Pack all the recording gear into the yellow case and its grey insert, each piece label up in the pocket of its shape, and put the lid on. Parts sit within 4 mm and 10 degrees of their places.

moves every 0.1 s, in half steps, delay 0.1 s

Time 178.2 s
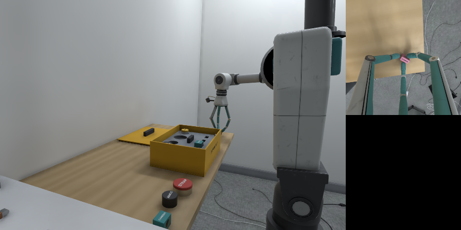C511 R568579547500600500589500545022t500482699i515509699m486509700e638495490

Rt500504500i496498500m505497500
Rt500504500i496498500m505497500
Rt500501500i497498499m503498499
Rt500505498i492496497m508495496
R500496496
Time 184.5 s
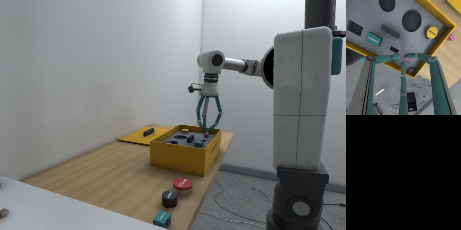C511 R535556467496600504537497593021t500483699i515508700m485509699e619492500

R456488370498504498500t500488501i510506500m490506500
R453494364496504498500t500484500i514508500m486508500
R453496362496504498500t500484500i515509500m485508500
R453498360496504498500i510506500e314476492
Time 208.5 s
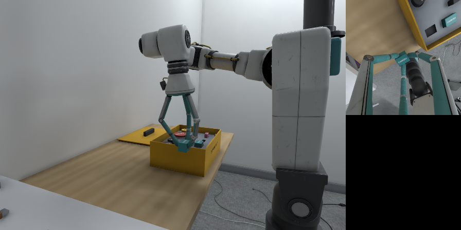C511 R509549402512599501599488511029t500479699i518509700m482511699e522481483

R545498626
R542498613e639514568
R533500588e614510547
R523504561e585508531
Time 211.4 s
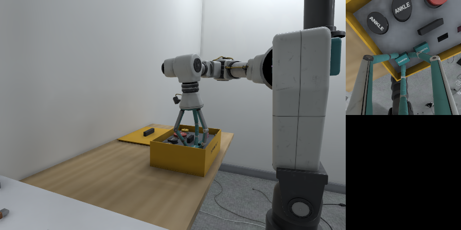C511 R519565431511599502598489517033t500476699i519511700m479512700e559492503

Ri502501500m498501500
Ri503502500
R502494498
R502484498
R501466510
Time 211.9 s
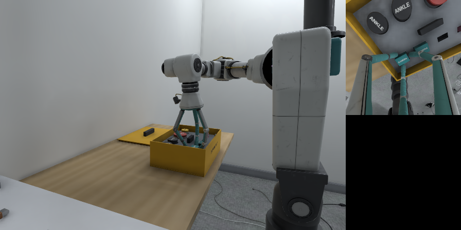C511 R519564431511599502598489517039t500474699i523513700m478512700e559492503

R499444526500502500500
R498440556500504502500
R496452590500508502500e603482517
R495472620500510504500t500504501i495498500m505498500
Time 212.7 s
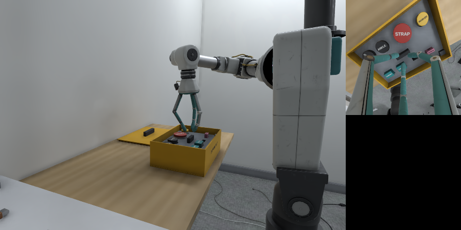C511 R517554461507600500600493506029t500479700i518510699m482510700e585489506

R496498644503524508500t500501500i499500500m499500500
R496498642501522508500t500498501i503502501m497502501
R494498642501520508500i505503502m495503502
R493500640501518506500
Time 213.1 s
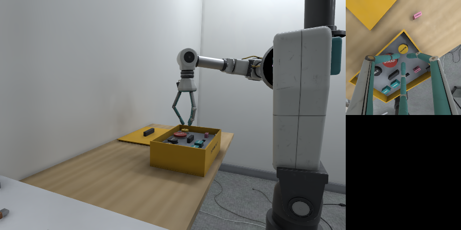C511 R516554487503600499600497493025t500481699i516509699m484509699e599491505

R493506638502514504500
R494522626502510504500
R496542606
R498554576504504502500
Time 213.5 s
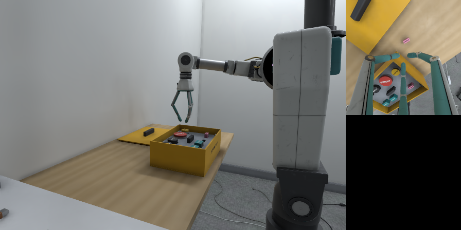C511 R514557511500600498599500485027t500480699i517510700m483510700e603492505

R499558548e496504502
R497550524
R499540508
R500526500
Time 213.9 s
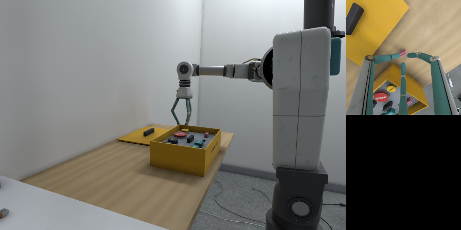C511 R514567520500600499599500483027t500480699i517510700m483510700e602493505

R500514496
R500506496
hold
hold
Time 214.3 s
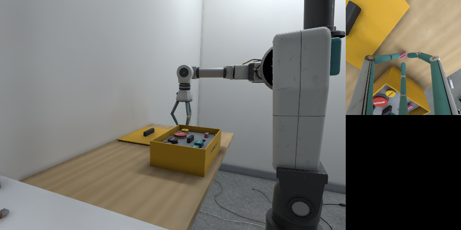C511 R514570520499600500599501483027t500480699i517510700m483510700e602493505

hold
R502504496
R502512498500498500500
R504524498500496500500
R504534498500496498500
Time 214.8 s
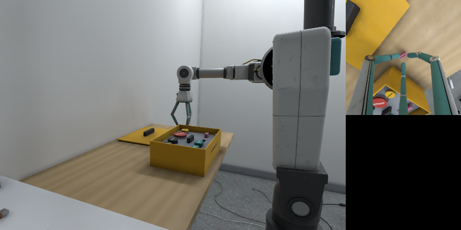C511 R514571520500600500599500484027t500480699i517510700m483510700e602494505

R504534498500496498500
R502530498
R500518498
R500508496t500503500i497498500m503498500
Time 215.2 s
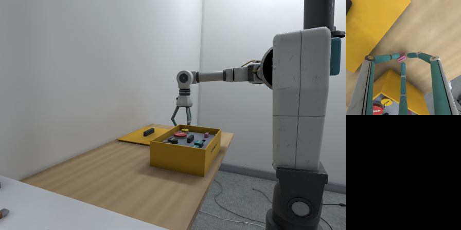C511 R515577520501600500599499486027t500480699i517510700m483510700e602495505

Rt500505500i495497500m505497500
Rt500505500
Rt500505500i495497500m505497500
Rt500505500i495497500m505497500
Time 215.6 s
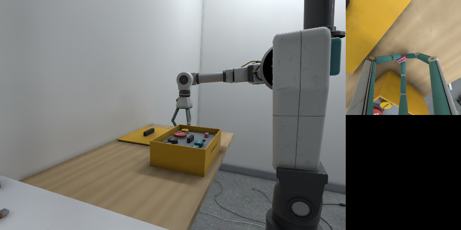C511 R515579520501600500599499486017t500485699i513508700m487507700e602495505

Rt500501500i499499500m501499500
Rt500504498i494497497m506496497
Rt500506497i492496496m508495496
Ri493496497m508496497
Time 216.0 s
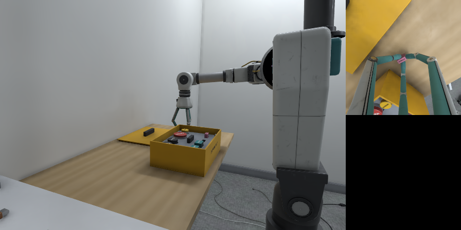C511 R515579520500600500599499486013t500487699i511506700m489506700e602495505

R500490498
R500476498t500505499
R500444498
R503410494
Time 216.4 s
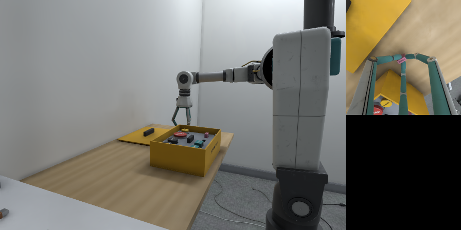C511 R515577520501600500599499486012t500487699i511506699m489506700e602495505

R506380483500498500500
R512370463500496500500
R522386428500492500500
R532416395500488500500
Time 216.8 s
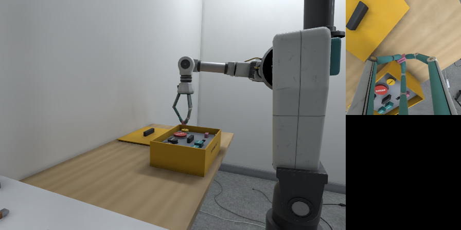C511 R516557517500600500599500487012t500487699i511506699m489506700e603492505

R540452370500482500500m506495497
R544476358500478498500
R546492352498476498500
R547496350498476498500
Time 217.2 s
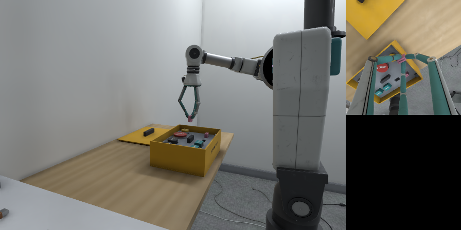C511 R522549495500600501600501498012t500487699i511506699m489506699e609491503

R544498354498478500500
R541498366498482500500
R534502389
R525504418496494498500
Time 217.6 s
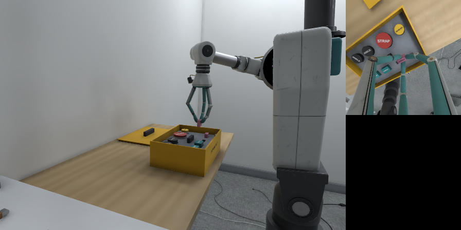C511 R530548471499600501599501511013t500487699i511506699m489506699e611491503

R516508449
R507510473
R504512486
R501510494
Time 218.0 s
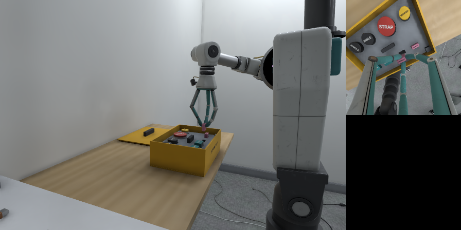C511 R532550462500600500599500513013t500487699i511506699m489506699e609491503

hold
R500502498
hold
hold
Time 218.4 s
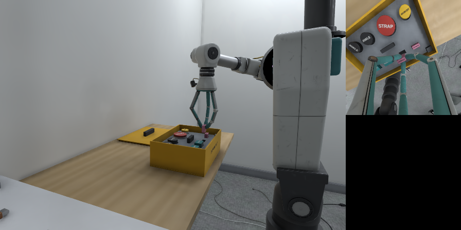C511 R532552462500600500599500513013t500487699i511506699m489506699e609491503

hold
R500504498
R500510498500500498500e504496500
R498526498501500494500e494496501
R496538498503498490500
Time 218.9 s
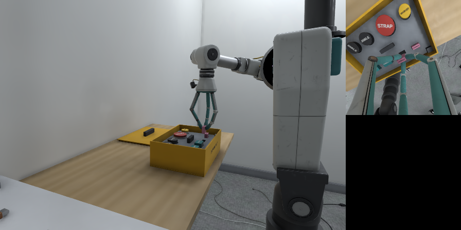C511 R532553462501600499599499513013t500487699i511506699m489506699e609491503

R498546498503498490500
R498544498501498492500
R500536498500500496500
R500526498
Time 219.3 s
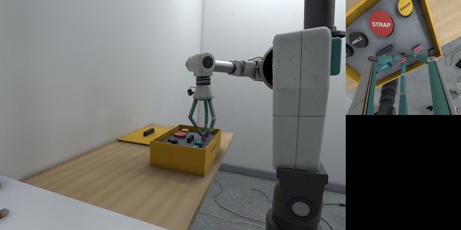C511 R532561462507600500599493513013t500487699i511506699m489506699e605492504

R500516496
hold
hold
hold
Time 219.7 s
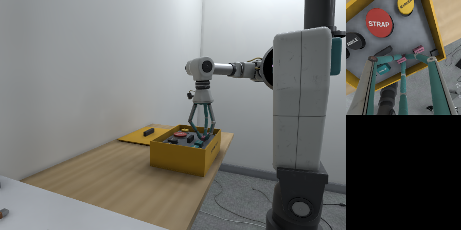C511 R532564462507600501599493513012t500487699i511506699m489506699e604492504

Rt500504499i496497499m505497499
Rt500501500i499499500m502499500
Rt500499500i501500500m499500500
Rt500499500i501501500m499500500
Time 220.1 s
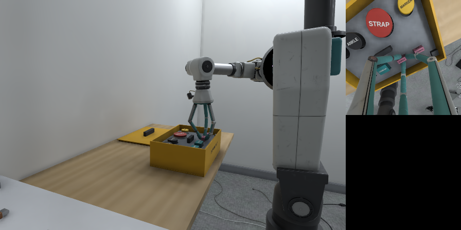C511 R532564462507600501599493513014t500487700i512507700m489507700e604492504

Rt500498500i501501500m498501500
Rt500498500i502501500
hold
R500498498t500499500m499501500
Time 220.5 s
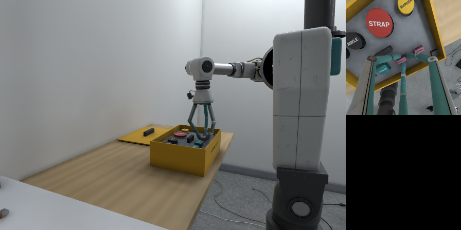C511 R532564462507600501599493513019t500484700i514508700m486508700e604492504

R500496498
R500488498
R500474498
R491454507
R479440522500502500500
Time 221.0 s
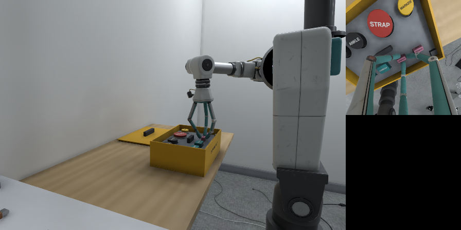C511 R532562462507600501599493513020t500484700i514508700m486508700e605492504

R455450545500506500500
R432468571502512500500t500498500i502501500m498501500
R414486591502518502500t500492500i507504500m493504500
R402492602502524504500t500487500i511507500m489506500
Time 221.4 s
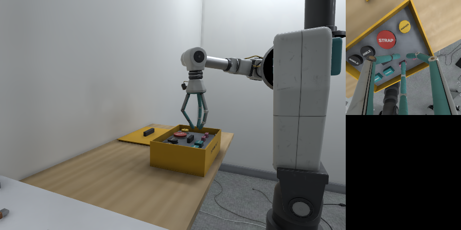C511 R523554472507600500599493509023t500482700i515509700m485509700e601491505

R400496608504530504500e447494506
R397498609503534506500e443490504
R397502609503536506500
R399508610503536506500
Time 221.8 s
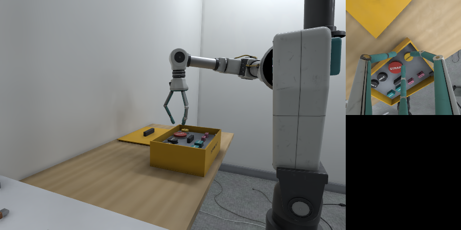C511 R505554491505600499599495491046t500470700i525515700m475515700e591490506

R399520610503536506500
R397532609503532506500
R398538607503528506500
R402542604503522506500
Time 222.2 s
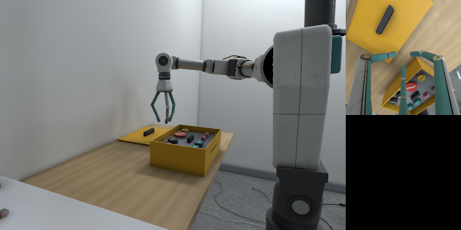C511 R487558511502600499595498470046t500470700i525515700m474515700e577490506

R413540593504514504500
R427538577504508502500
R450532553504504502500
R468524531
